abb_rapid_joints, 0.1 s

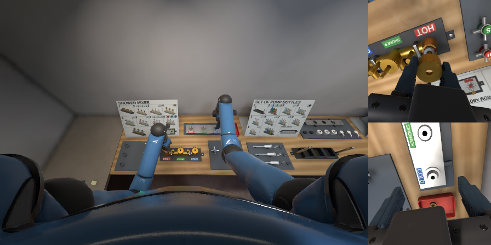R joints 2 27 73 0 -100 -92, 597 -238 132, 0 0 -100, 100 0 0, 94. L joints -16 -3 115 0 -112 166, 394 125 140, 0 0 -100, 50 86 0, 40. Torso joints 828. Base. Head 0 57. Camera 100 0 890, 54 0 -84, 0 -100 0
T_ROB_R: MoveAbsJ [2.5,27.1,73.2,0.0,-100.2,-92.3], vmax, fine, tool0;
T_ROB_R: g_MoveTo 94.0;
T_ROB_L: MoveAbsJ [-16.1,-2.8,115.0,-0.1,-112.2,165.8], vmax, fine, tool0;
T_ROB_L: g_MoveTo 40.2;
Set_torso [827.6];
Set_base [0.0,0.0,0.0];
Set_head [0.0,57.2];

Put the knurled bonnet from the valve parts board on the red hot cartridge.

T_ROB_R: MoveAbsJ [2.5,27.0,73.3,0.0,-100.2,-92.3], vmax, fine, tool0;
T_ROB_L: MoveAbsJ [-16.0,-3.6,112.3,-0.1,-108.8,165.8], vmax, fine, tool0;
T_ROB_L: g_MoveTo 20.5;
Set_base [-0.1,-0.1,0.0];
